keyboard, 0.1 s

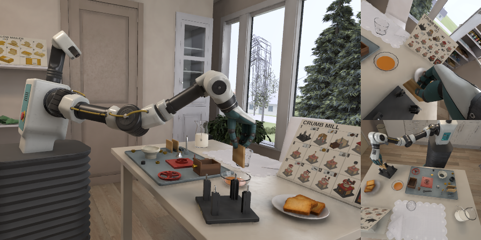R 200 180 830, 0 100 1, 92 0 39, 2, tips 15 37 125, 21 56 125, 4 52 125, -12 49 121, -27 50 109. Base. Camera 1143, 0 12 99, 100 -3 0

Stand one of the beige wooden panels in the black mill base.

> d3 f13 s11 x2
